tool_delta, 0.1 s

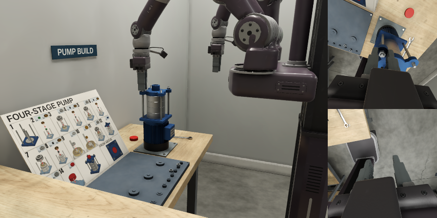R 265 137 1301, -1 100 0, 37 0 93, 44. L -86 182 1036, 1 100 -1, 17 0 99, 20. Base. Camera 1180, 0 26 97, 100 0 0

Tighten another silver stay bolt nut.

R500500500 L500500500499500444500
